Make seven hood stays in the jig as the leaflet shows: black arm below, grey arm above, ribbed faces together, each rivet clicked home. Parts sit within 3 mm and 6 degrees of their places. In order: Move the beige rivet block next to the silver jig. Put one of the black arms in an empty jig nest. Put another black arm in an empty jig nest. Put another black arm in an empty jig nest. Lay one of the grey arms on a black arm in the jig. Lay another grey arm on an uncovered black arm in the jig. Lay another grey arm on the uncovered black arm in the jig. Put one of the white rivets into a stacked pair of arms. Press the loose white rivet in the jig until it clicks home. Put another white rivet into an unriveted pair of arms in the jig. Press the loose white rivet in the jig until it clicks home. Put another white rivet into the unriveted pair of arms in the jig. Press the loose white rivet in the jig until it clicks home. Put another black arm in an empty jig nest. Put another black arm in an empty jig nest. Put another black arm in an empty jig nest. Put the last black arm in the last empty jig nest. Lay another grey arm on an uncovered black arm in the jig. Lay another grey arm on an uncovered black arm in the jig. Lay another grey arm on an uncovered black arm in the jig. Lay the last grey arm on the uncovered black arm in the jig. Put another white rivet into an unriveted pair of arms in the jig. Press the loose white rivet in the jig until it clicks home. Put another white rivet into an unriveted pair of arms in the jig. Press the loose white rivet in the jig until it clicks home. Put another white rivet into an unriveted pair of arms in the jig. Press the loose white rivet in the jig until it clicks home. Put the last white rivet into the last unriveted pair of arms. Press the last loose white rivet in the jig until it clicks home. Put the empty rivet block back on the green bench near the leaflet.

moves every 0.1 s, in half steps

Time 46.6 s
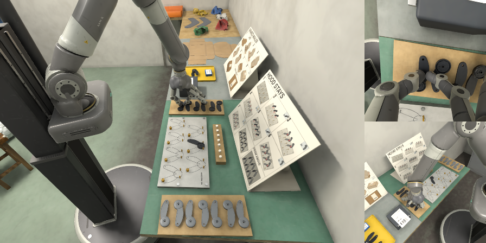C543 R494663462502600500600498504000t500487676i530620661m500511678r470623658e454510426

Ri500498501r500494505
Ri500501499r500493505
hold
Ri500504497r500495503
Rr500497502
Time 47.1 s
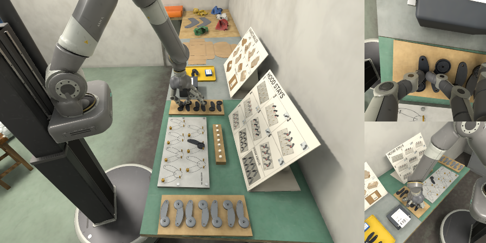C543 R494663462502600500600498504000t500487676i530613666m500510678r470613666e454510426

hold
R501490498
R502470497
R506458487500494500500
R509458469500482500500
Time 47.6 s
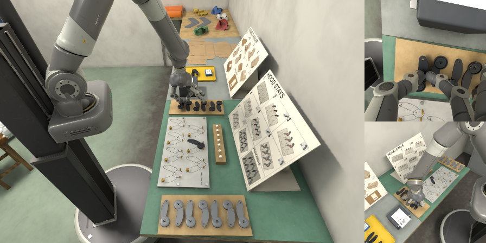C543 R495658461502600500600498506000t500487676i530616665m500510678r470611667e452507423

R516464451500470500500
R523472436500458500500
R527480424500448500500
R531486412500440500500
R531492407500436500500
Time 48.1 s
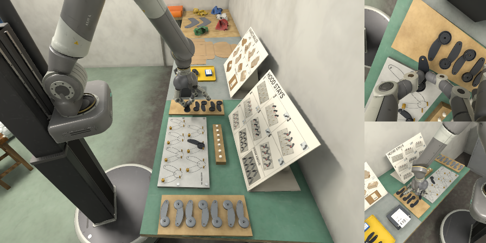C543 R501651442502600501588497547000t500487676i530616665m500510678r470611667e451502407

R533498406501436498500
R532506415500440500500
R526512426500448500500
R522518441500460500500
R516524454498472499500
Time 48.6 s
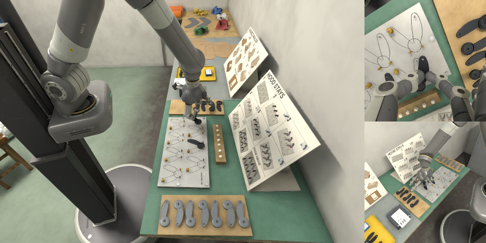C543 R509653421502600503552496585000t500487676i530616665m500510678r470611667e456505390

R511530470498484499500
R504530485
R501522496500500500500
R500510500
hold
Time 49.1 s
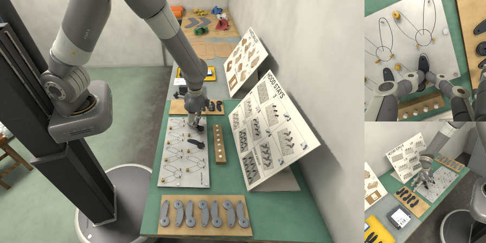C543 R511659416502600503546497589000t500487676i530616665m500510678r470611667e460508388

hold
R500502503
R500506503500498500500
R500508503
R500510503
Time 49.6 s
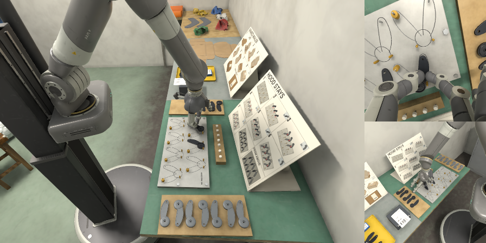C543 R511660417502600503545497589000t500487676i530616665m500510678r470611667e461509388

R500510500
R500508500
R500506500
R500504500
hold
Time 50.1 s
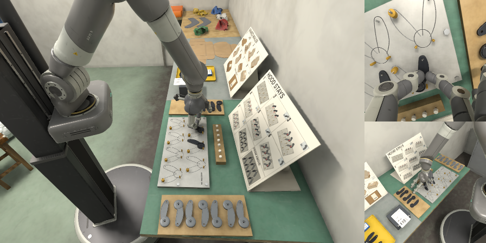C543 R511662417502600503545497589000t500487676i530616665m500510678r470611667e462510389

hold
Rm500496498r500499501
Rt500501499i500503497m500498499r500503498
Rt500499500i500505496m500502500r500509493
Rt500497500i500509492m500504500r500513490
Ri500510492m500504500
Ri500505496
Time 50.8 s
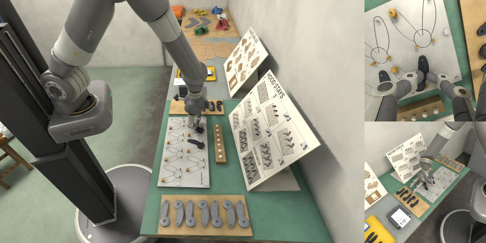C543 R511662417502600503545497589005t500485676i530621660m500513678r470623658e462510389

R500498500i500504496
R499480502i500502498
R498462509500504500500
R496454525500516500500
R489458543500530500500e473478522
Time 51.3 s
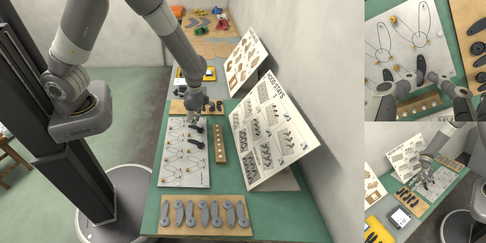C543 R510657418502600503548496588007t500484676i530625657m500514678r470625657e458506390

R487466561499544502500e476482537
R484472574499556502500e479484555
R483478586499566502500e481488566
R481484592499572502500
R482492590500570500500
